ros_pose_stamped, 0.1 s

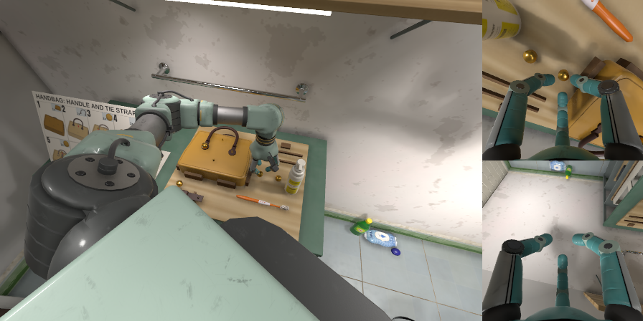R 479 -300 424, 60 13 -79, -4 99 13, 38, tips 0 -27 147, 23 13 146, -23 13 146. L 459 293 62, -1 0 -100, -100 3 1, 29, tips 0 23 146, 20 -11 147, -19 -11 147. Base. Head 42 53. Camera 81 49 695, 44 40 -80, 67 -74 0
right_pose: {position: {x: 0.4787, y: -0.2995, z: 0.4242}, orientation: {x: 0.000, y: 0.946, z: 0.070, w: 0.318}}
right_gripper: {position: 0.0375}
right_thumb: {thumb_x: 0.0000, thumb_y: -0.0273, thumb_z: 0.1465}
right_index: {index_x: 0.0228, index_y: 0.0131, index_z: 0.1464}
right_middle: {middle_x: -0.0232, middle_y: 0.0133, middle_z: 0.1464}
left_pose: {position: {x: 0.4585, y: 0.2929, z: 0.0620}, orientation: {x: 0.698, y: -0.716, z: -0.003, w: 0.003}}
left_gripper: {position: 0.0289}
left_thumb: {thumb_x: 0.0000, thumb_y: 0.0227, thumb_z: 0.1464}
left_index: {index_x: 0.0196, index_y: -0.0115, index_z: 0.1469}
left_middle: {middle_x: -0.0190, middle_y: -0.0112, middle_z: 0.1465}
base: {forward: 0.0000, left: 0.0000, turn_left: 0.000}
head: {pan: 0.736, tilt: 0.924}

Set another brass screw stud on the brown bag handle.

right_pose: {position: {x: 0.4786, y: -0.2994, z: 0.4243}, orientation: {x: 0.000, y: 0.946, z: 0.070, w: 0.318}}
right_gripper: {position: 0.0378}
right_thumb: {thumb_x: 0.0000, thumb_y: -0.0276, thumb_z: 0.1468}
right_index: {index_x: 0.0231, index_y: 0.0132, index_z: 0.1465}
right_middle: {middle_x: -0.0225, middle_y: 0.0140, middle_z: 0.1467}
left_pose: {position: {x: 0.4589, y: 0.2931, z: 0.0610}, orientation: {x: 0.699, y: -0.715, z: -0.002, w: 0.002}}
left_gripper: {position: 0.0287}
left_thumb: {thumb_x: 0.0000, thumb_y: 0.0220, thumb_z: 0.1467}
left_index: {index_x: 0.0197, index_y: -0.0115, index_z: 0.1468}
left_middle: {middle_x: -0.0189, middle_y: -0.0113, middle_z: 0.1466}
head: {pan: 0.734, tilt: 0.924}
